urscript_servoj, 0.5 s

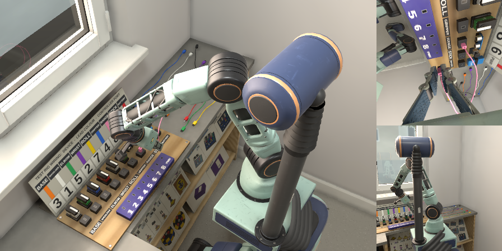R joints -57 19 -26 117 -22 63 125, 384 92 125, 4 -51 -86, 99 14 -4, 11. Torso joints 214. Base. Camera -216 727 1187, 40 -54 -74, -81 -59 0
servoj([-0.9940, 0.3289, -0.4530, 2.0349, -0.3814, 1.0950, 2.1844])
rq_move(235)
set_torso([0.214])
set_base([0.000, 0.000, 0.0000])

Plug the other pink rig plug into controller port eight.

servoj([-1.0036, 0.4354, -0.4279, 2.0561, -0.3441, 0.9760, 2.2713])
rq_move(255)
